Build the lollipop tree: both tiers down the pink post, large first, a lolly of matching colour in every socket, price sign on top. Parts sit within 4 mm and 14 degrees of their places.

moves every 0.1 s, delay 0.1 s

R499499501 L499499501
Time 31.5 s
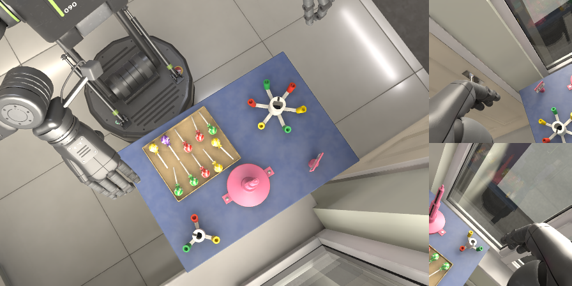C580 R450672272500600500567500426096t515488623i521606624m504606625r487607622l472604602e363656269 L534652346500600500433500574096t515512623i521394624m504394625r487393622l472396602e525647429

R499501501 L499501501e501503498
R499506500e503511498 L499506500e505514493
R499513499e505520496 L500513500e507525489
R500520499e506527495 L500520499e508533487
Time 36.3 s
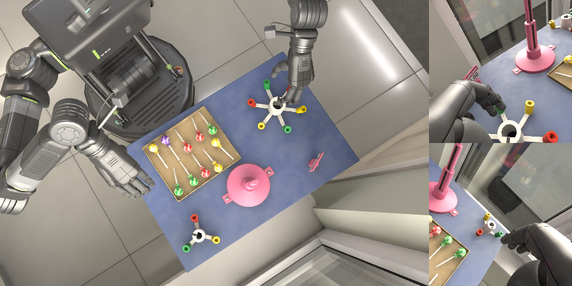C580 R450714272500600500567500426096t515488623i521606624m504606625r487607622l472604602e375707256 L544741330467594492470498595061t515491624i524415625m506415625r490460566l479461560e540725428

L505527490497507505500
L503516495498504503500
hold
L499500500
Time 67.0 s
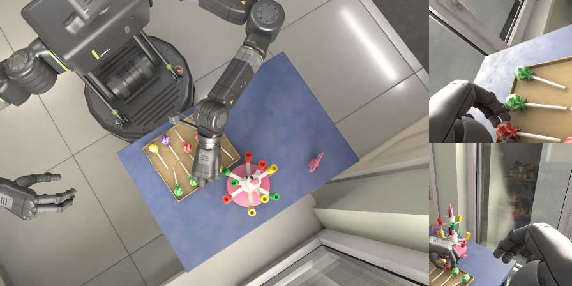C580 R411705259562574526569465436046t515516624i523577626m507578625r490540566l479539560e308725291 L491765273510598482524515596021t516471624i524436626m506435625r490460562l479461556e532727373

Lt500487497i499509498r500500497l501499498
Lt501486496l500499498
L500498501t501485496r500500497l500500498
L500491501m499507497l500500498
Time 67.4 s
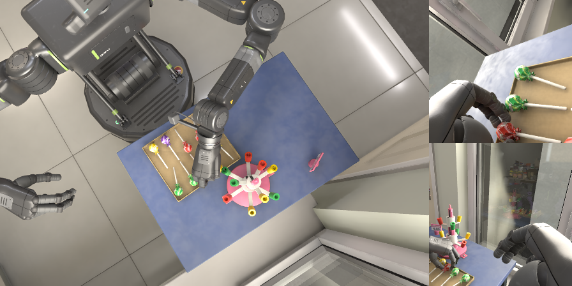C580 R411705259562574526569465436046t515516624i523577626m507578625r490540566l479539560e308725291 L491765273510598482524515596021t515472624i524436626m507435625r491460560l479459554e532727373

L501482501i498509497r499499498l500500498
L502472502497498498500t501484495r499499498
L504469504494497495500l500499499e502483504
L507474507490495492500r500499499
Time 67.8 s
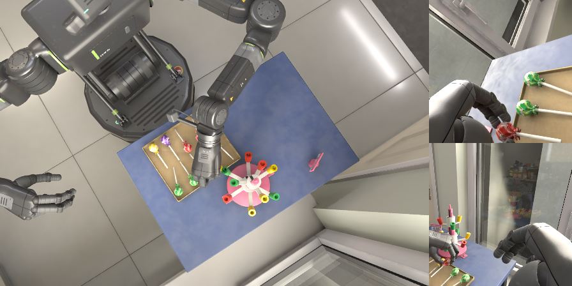C580 R411705259562574526569465436046t515516624i523577626m507578625r490540566l479539560e308725291 L492755273514597478523518596020t515472624i524437626m506435625r490459557l479459551e532722373

L509482508488494490500
L510487509487493489500t501483495i499510497m500508497r500498499
L509488508486493488500t501482495
L509488508486493488500
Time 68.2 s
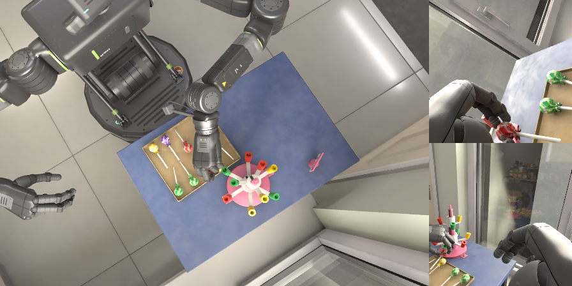C580 R411705259562574526569465436046t515516624i523577626m507578625r490540566l479539560e309725291 L497749275531588464518532593020t515471624i524437626m506436625r490457556l478458551e535721378

L509487508486493488500
L510486508486493488500
L509486507487494488500e502504504
L509485507487494487500e501503503
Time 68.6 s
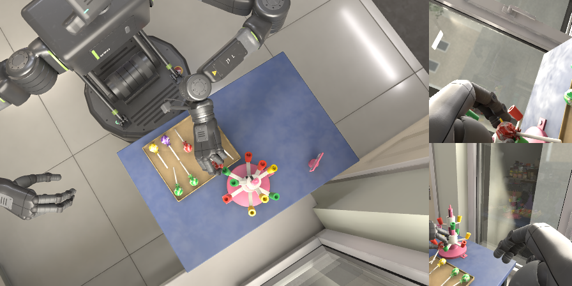C580 R411705259562574526569465436046t515516624i523577626m507578625r490540566l479539560e309725291 L500744277546575453516546588020t515471624i524437626m506435625r490457556l478458551e536724380

Re501502498 L509483507486494487500e501504502
L510483507486494487500e501506502
L510483507486494487500e501506502
L510482507487494487500
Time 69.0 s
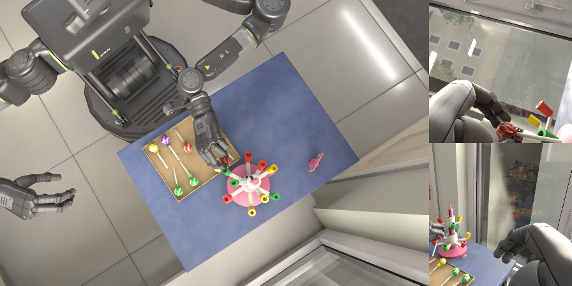C580 R411705259562574526569465436046t515516624i523577626m507578625r490540566l479539560e309726291 L506736279564552444519560577020t515471624i524437626m506435625r490457556l478458551e536726382

L511481507487495487500
L514480506487495487500
L517476506486494487500
L521473505486494488500e502499505
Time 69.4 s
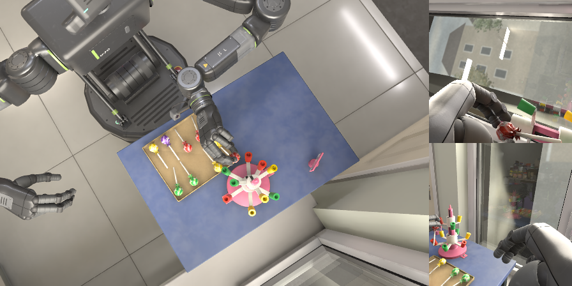C580 R411705259562574526569465436046t515516624i523577626m507578625r490540566l479539560e309726291 L511726282576528442525570567020t515471624i524437626m506435625r490457556l478458551e537728383

L526471504486494488500e503496507
L531467503486493487500e503495509
L533466503487493488500e502496508
L532469502487494489500e502497506
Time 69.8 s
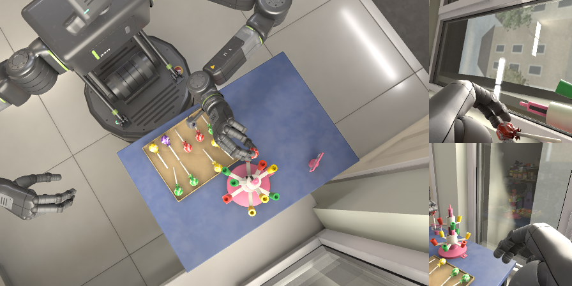C580 R411705259562574526569465436046t515516624i523577626m507578625r490540566l479539560e309726291 L522715282583506445531576557020t515471624i524437626m506435625r490457556l478458551e538727386

L527477501488495490500
L516492499491496492500
L505505498494497495500
L499508499
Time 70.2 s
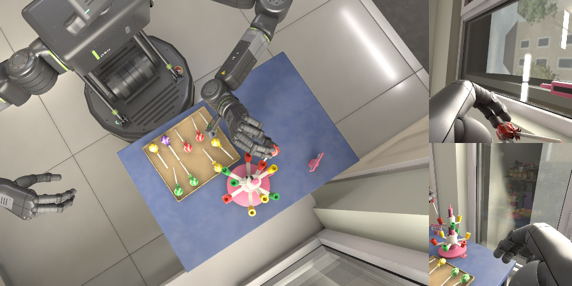C580 R411705259562574526569465436046t515516624i523577626m507578625r490540566l479539560e309726291 L531708282587487452538580547020t515471624i524437626m506435625r490457556l478458551e538728387

L499503500499499499500
hold
hold
hold
L500500502
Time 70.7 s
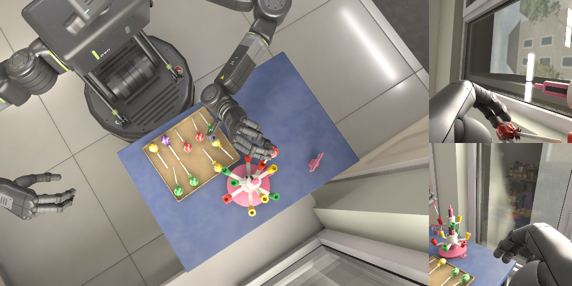C580 R411705259562574526569465436046t515516624i523577626m507578625r490540566l479539560e309726291 L531709282587486453538580547020t515471624i524437626m506435625r490457556l478458551e538729386

L499502502
L498504501
L498504500
L499504500
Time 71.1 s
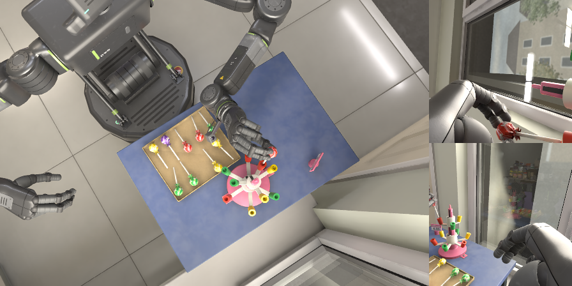C580 R411705259562574526569465436046t515516624i523577626m507578625r490540566l479539560e309726291 L530711282587486453538580547020t515471624i524437626m506435625r490457556l478458551e537730385

L499504500
L499505500i498511497
L499505500
L499505500
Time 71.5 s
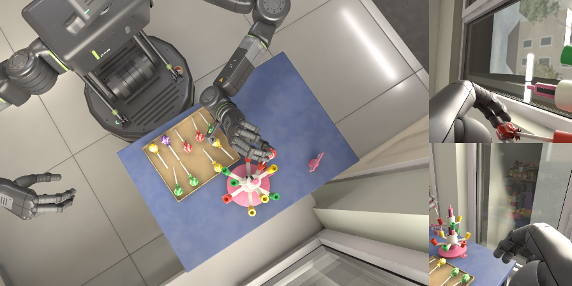C580 R411705259562574526569465436046t515516624i523577626m507578625r490540566l479539560e309726291 L530713281587486453538580547020t515471624i524437626m506436625r490457556l478458551e537731385

L499505500
L500505500
L500505500
L500504500e499499498
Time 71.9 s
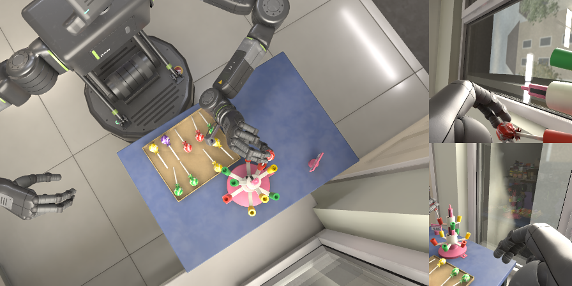C580 R411705259562574526569465436046t515516624i523577626m507578625r490540566l479539560e309726291 L530716280587486453538580547020t515472624i524437626m506436625r490457556l478458551e537733384

L500504500
L500503501
L499502501
hold
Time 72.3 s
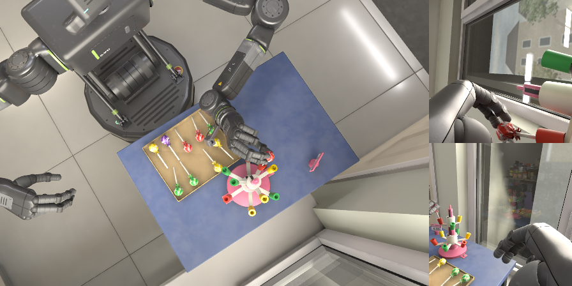C580 R411705259562574526569465436046t515516624i523577626m507578625r490540566l479539560e309726291 L530717280587486453538580547020t515472624i524437626m506436625r490457556l478458551e536733384

hold
hold
Lt501491498i499505498m500504499
Lt500499500i500501500m500501500
Lt500501500i500499500m500499500
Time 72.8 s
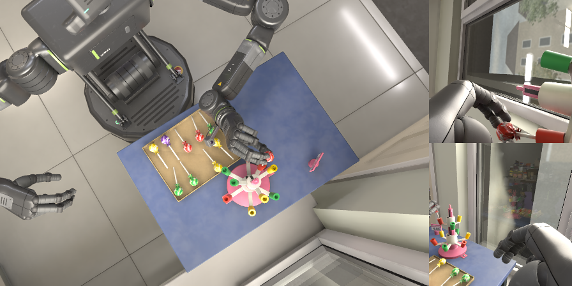C580 R411705259562574526569465436046t515516624i523577626m507578625r490540566l479539560e309726291 L529717280587486453538580547021t516472625i524437626m506435625r490457556l478458551e536733383

Lt500501500i500498500m500498500
Lt500501500i500498500m500498500
Lt500502500i500497500m500497500
Lt500505500i500493500m500494500r500502503l500500502
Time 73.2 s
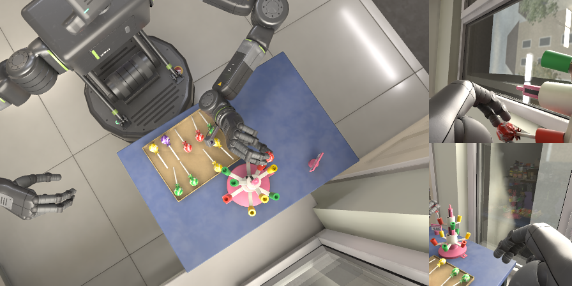C580 R411705259562574526569465436046t515516624i523577626m507578625r490540566l479539560e309726291 L529717280587486453538580547026t515474625i524434626m506432625r490457556l478458551e536733383

Lt500504500m500496500r500503504l500501503
Lt500502500i499497499r500502506l501502506
hold
Ll500500503
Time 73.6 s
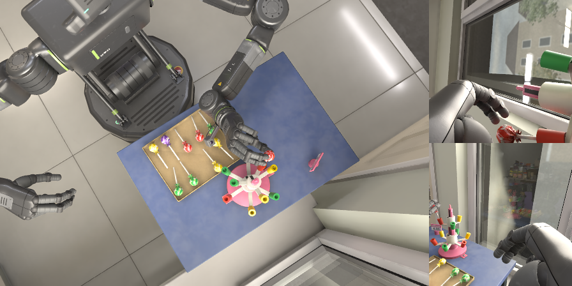C580 R411705259562574526569465436046t515516624i523577626m507578625r490540566l479539560e309726291 L529717280587486453538580547034t515478625i524429625m506428625r490460562l479460557e536733383

Lr500500502l500500502
Lr500500502l500500502
Lr500500502
Lr500500502
L499499502l500501501
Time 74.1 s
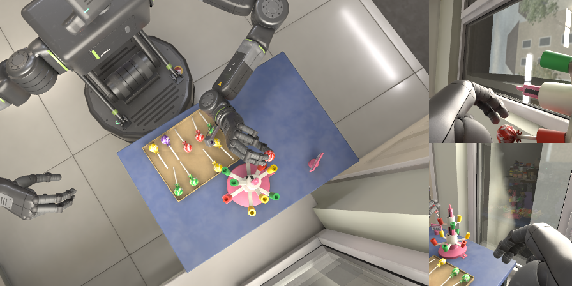C580 R411705259562574526569465436046t515516624i523577626m507578625r490540566l479539560e309726291 L529717280587486453538580547034t515478625i524429625m506428625r490460565l479460559e536733383

L493500505
L485502510500501500500
L478504513504503502500
L476506513508505504500e503496506
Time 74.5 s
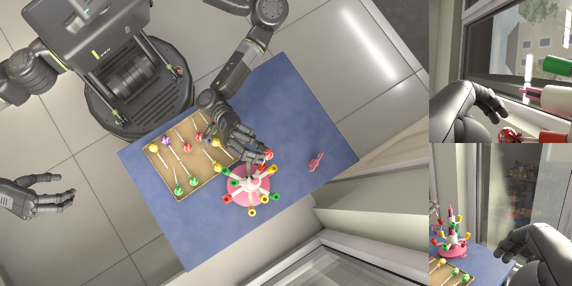C580 R411705259562574526569465436046t515516624i523577626m507578625r490540566l479539560e309726291 L525718282586487452538579547034t515478625i524429625m506429625r490460566l478461560e536734384

L480506510512507506500e504490510
L486507506515509507500e505487513
L489507504516510508500e506486515
L490508504516510508500e505485514
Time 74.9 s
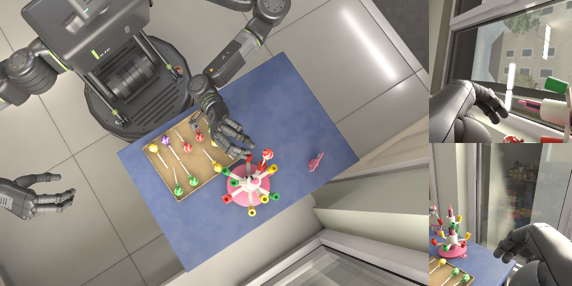C580 R411705259562574526569465436046t515516624i523577626m507578625r490540566l479539560e309726291 L518722285581504442537573557034t515478625i523429625m506429625r490460566l478461560e538730389

L490507503516510508500e504483514
L490506503516510508500e503481513
L490506503516510508500e503480513
L490507503516510508500
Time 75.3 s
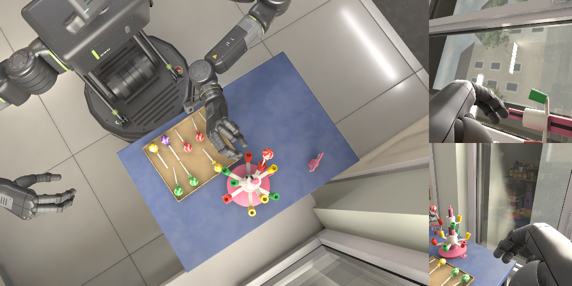C580 R411705259562574526569465436046t515516624i523577626m507578625r490540566l479539560e309726291 L513727285571526435539563567034t515478625i523429625m506429625r490460566l478461560e540722395

L491508503516510508500
L490508503516510509500
L490508503516509509500
L490509502517509508500
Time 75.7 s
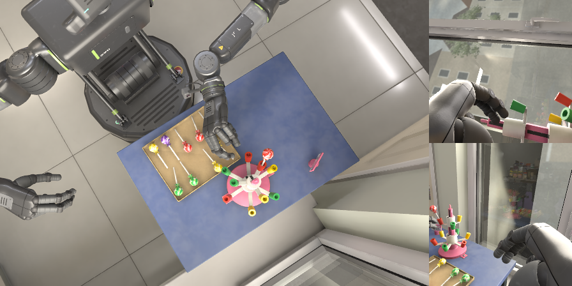C580 R411705259562574526569465436046t515516624i523577626m507578625r490540566l479539560e309726291 L509731286559546434542553574034t515478625i523429625m506429625r490460566l478461560e540717398

L490509502517510508500e496474503
L490509503516510509500e495473503
L490509503516510509500e493470501
L489510503516510509500
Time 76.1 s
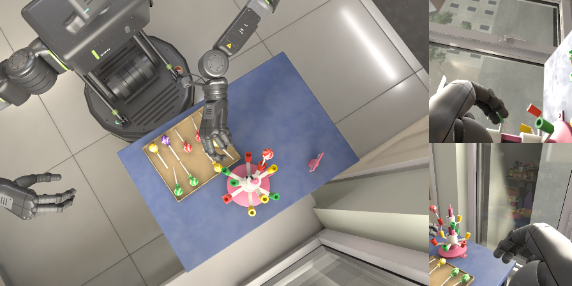C580 R411705259562574526569465436046t515516624i523577626m507578625r490540566l479539560e309726291 L504736287542569441548538579034t515478625i523429625m506429625r490460566l478461560e538703400

L488510503516510509500
L489510503516510509500
L489509502516509508500
L489510502516509508500
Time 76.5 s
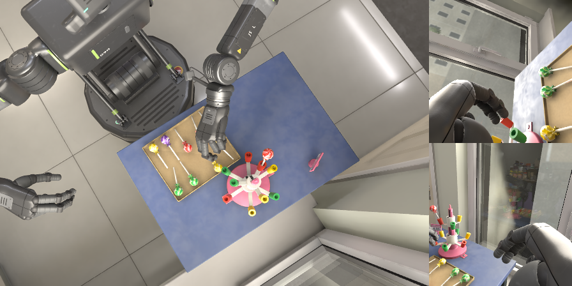C580 R411705259562574526569465436046t515516624i523577626m507578625r490540566l479539560e309726291 L499741288525585454555526579034t515478625i523429625m506429625r490460566l478461560e534692397

L488511503516510509500
L488511503516510509500
L488511504517510509500
L487511504517510509500
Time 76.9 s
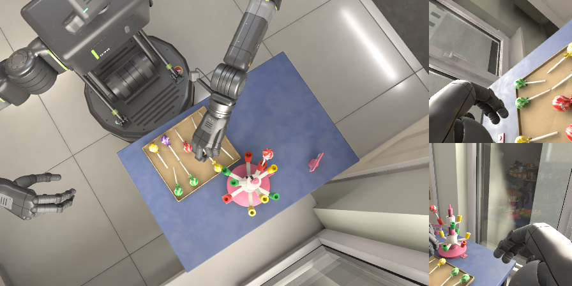C580 R411705259562574526569465436046t515516624i523577626m507578625r490540566l479539560e309726291 L494746289512595470562517577034t515478625i523429625m506429625r490460566l478461560e534695392

L486510504516510509500
L486510503516510509500
L486511503516510508500
L487512503516509508500
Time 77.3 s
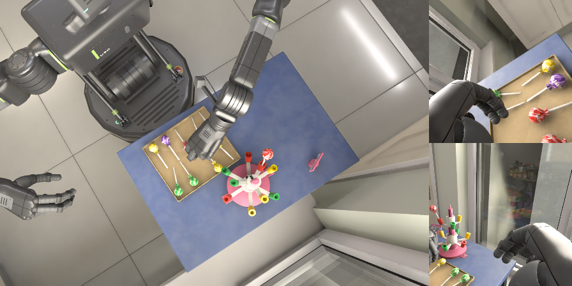C580 R411705259562574526569465436046t515516624i523577626m507578625r490540566l479539560e309726291 L487751291495600495572507569034t515478625i523429625m506429625r490460566l478461560e533704380

L488511503515509508500
L489510503514508507500
L491508503511506505500e491507481
L494504503507504503500e493503487
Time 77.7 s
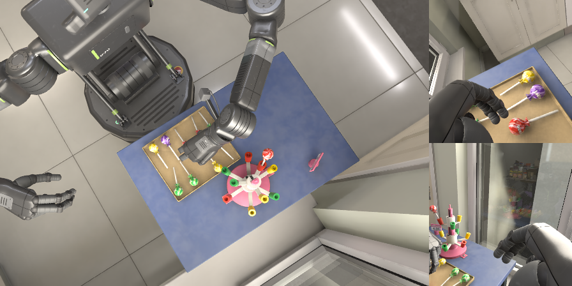C580 R411705259562574526569465436046t515516624i523577626m507578625r490540566l479539560e309726291 L482756292486597517580501560034t515478625i523429625m506428625r490460566l478461560e529709370

L497501502503502502500e497502494
hold
hold
L501499501
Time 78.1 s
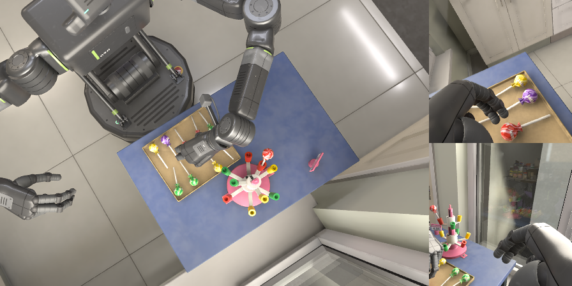C580 R411705259562574526569465436046t515516624i523577626m507578625r490540566l479539560e309726291 L480757293484596522581500558034t515478625i523429625m506429625r490460566l478461560e528710369

hold
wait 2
L500500501
hold
hold
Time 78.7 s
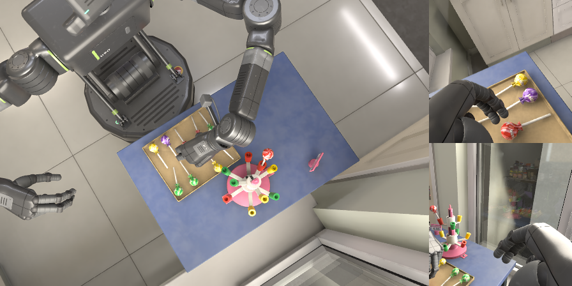C580 R411705259562574526569465436046t515516624i523577626m507578625r490540566l479539560e309726291 L481757293484596522581500558034t515478625i523429625m506428625r490460566l478461560e528710369

hold
L497503499
L494507498500501500500
L493512497
L495513498
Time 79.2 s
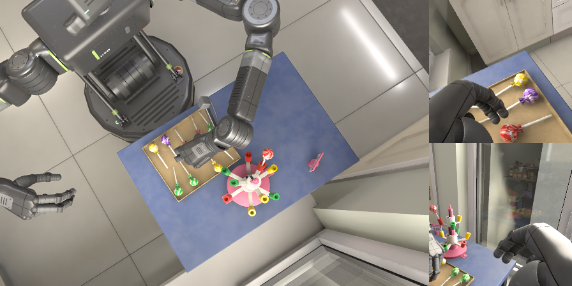C580 R411705259562574526569465436046t515516624i523577626m507578625r490540566l479539560e309726291 L479759292484596522582500558034t515478625i523429625m506428625r490460566l478461560e528711368

L497513499
L499511501
L500506501
hold
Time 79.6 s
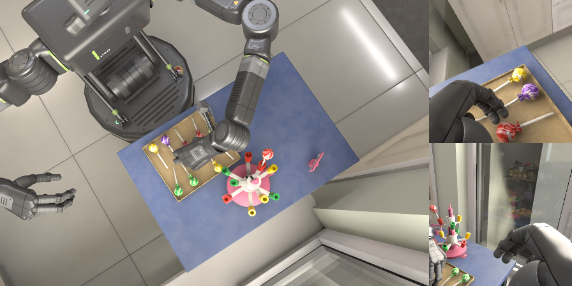C580 R411705259562574526569465436046t515516624i523577626m507578625r490540566l479539560e309726291 L478765291484596523582500558034t515478625i523429625m506429625r490460566l478461560e528714366

hold
Lt500494500i500504500m500505500
hold
Lt500494500i500504500m500505500
Lt500494500i500504500m500505500
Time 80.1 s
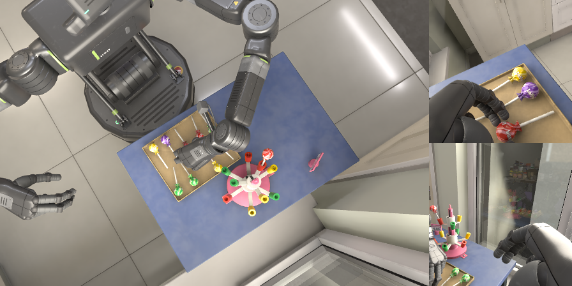C580 R411705259562574526569465436046t515516624i523577626m507578625r490540566l479539560e309726291 L478765291484596522582500558025t515473625i523432625m506433625r490460566l478461560e528714366

Li500504500m500505500
Lt500498499i500501500m500501499
Lt500492497i500503499m500503498r500500499l501499499
Lt501485495i499505498m500506497r500500497l501500497
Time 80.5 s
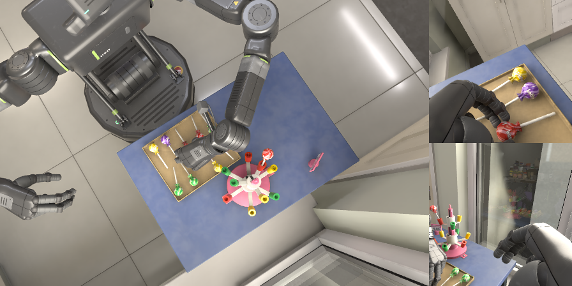C580 R411705259562574526569465436046t515516624i523577626m507578625r490540566l479539560e309726291 L478765291484596522582500558022t515471625i524434625m506435625r490460566l479461560e528714366

Lt502481495i499508498m500509497l501500497
Lt502483495r500500497l501500497
Li499509498m499509497r500500497l501500497
Lr500500497
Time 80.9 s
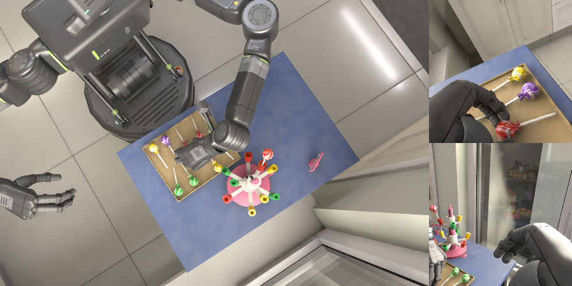C580 R411705259562574526569465436046t515516624i523577626m507578625r490540566l479539560e309726291 L478765291484596522582500558020t515469624i524434625m507435625r490460562l479461556e528714366

Lr500500497l500500498
hold
Lr500499497l500499498
L500497501
L500491501
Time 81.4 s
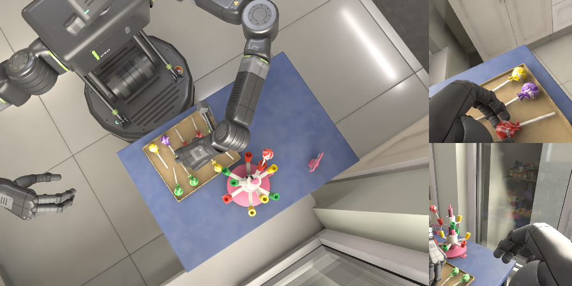C580 R411705259562574526569465436046t515516624i523577626m507578625r490540566l479539560e309726291 L478765291484596522582500558020t515469624i524434625m506435625r490460558l479460553e528714366

L500482502r499499499l500499499e498488500
L502474502498498497500
L506470503495495494500
L509476504492491491500r500499499l500499499
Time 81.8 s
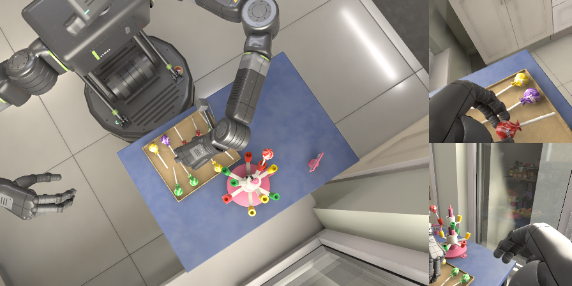C580 R411705259562574526569465436046t515516624i523577626m507578625r490540566l479539560e309726291 L479758291486597520581499559020t515469624i524434625m506435625r490459557l479459552e528708369

L512485505491489490500
L513490505490488489500
L513491504490487488500e501471522
L512490504490487488500e498470521
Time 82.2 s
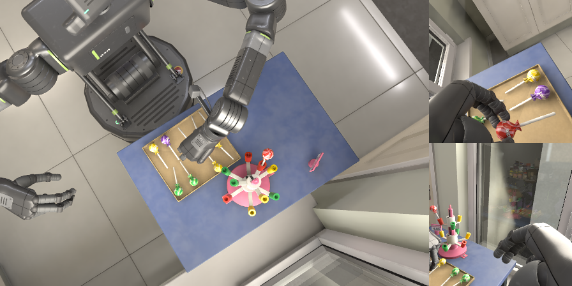C580 R411705259562574526569465436046t515516624i523577626m507578625r490540566l479539560e309726291 L484752292499600506570496571020t515469624i524434625m506435625r490458556l478458551e530698378

L512490505490488488500
L513491505490488488500
L513490504490488488500
L512490503490488488500
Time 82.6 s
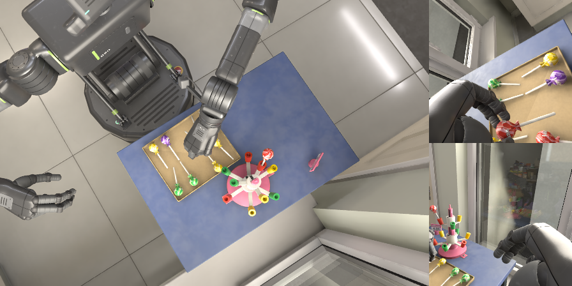C580 R411705259562574526569465436046t515516624i523577626m507578625r490540566l479539560e309726291 L490748293516599494555497583020t515469624i524434625m506435625r490458556l478458551e528686386

L512490503490488488500
L513490502490488488500
L513490502490488488500
L513490502490487488500
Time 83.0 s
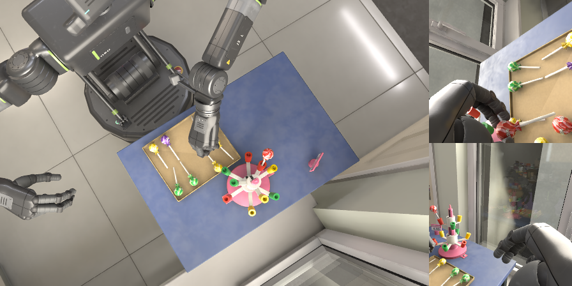C580 R411705259562574526569465436046t515516624i523577626m507578625r490540566l479539560e309726291 L496744293534593484540501592020t515469624i524434625m506435625r490458556l478458551e523676390

L513489502490487488500e496494500
L514489502490487488500e500500498
L514489502490488488500
L514489502490488488500
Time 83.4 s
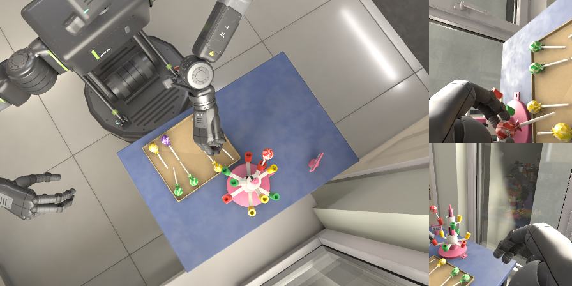C580 R411705259562574526569465436046t515516624i523577626m507578625r490540566l479539560e309726291 L502740293552583480524509597020t515469624i524434625m506435625r490458556l478458551e521674390

L514488502489488487500
L514488503490487487500
L515488504490487488500i498510497r500499500
L515488504490488488500
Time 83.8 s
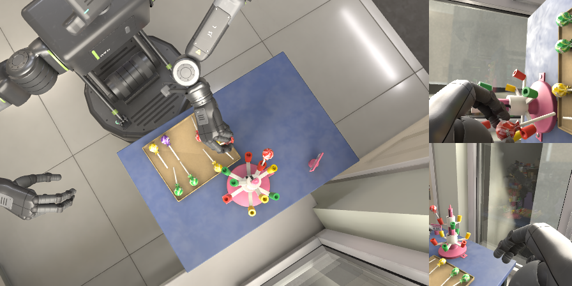C580 R411705259562574526569465436046t515516624i523577626m507578625r490540566l479539560e309726291 L509735293569569479509520598020t515469624i524434625m506435625r490458556l478458551e519673386

L515489504490488488500e490495486
L515489503490488488500
L516488503490488488500e494503483
L515492503491488488500e500512481
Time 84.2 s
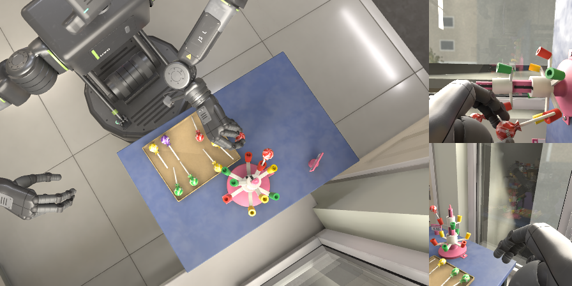C580 R411705259562574526569465436046t515516624i523577626m507578625r490540566l479539560e309726291 L515730294581556483499532595020t515470624i523434625m506435625r490457556l478458551e516671382

L513495501492489489500e499512480
L508503498494492492500e495512477
L503509496495494495500e494510478
L500508498497497497500
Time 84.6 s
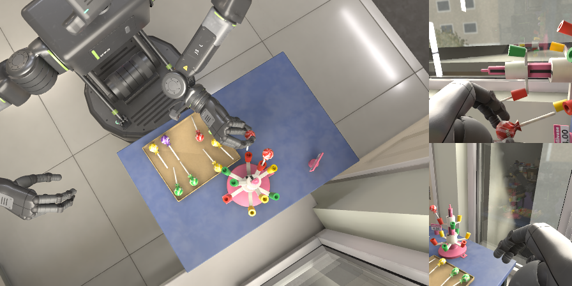C580 R411705259562574526569465436046t515516624i523577626m507578625r490540566l479539560e309726291 L520729294590542490490543590020t515470624i523434625m506435625r490457556l478458551e515676375

hold
hold
hold
L500499501
